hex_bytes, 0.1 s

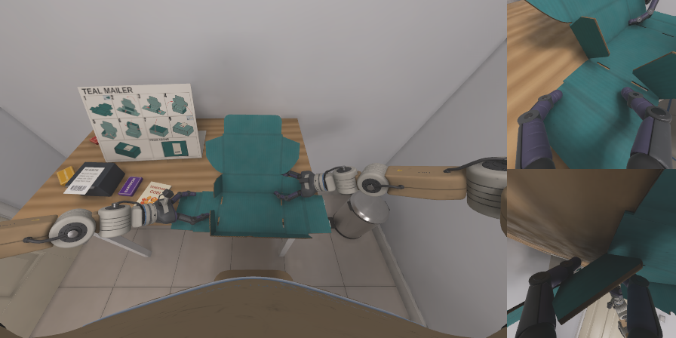R 94 552 349, -79 56 25, -11 28 -95, 32, tips 0 -24 146, 0 24 147. L -196 555 276, 66 58 47, 61 -5 -79, 92, tips 0 55 146, 0 -54 147. Base. Head 0 52. Camera 1434, 0 79 62, 100 0 0

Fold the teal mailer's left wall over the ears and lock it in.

7FC8078038238088479CD80077A8008008847FA7F67FD804806804834410800800800800800800800800800800800
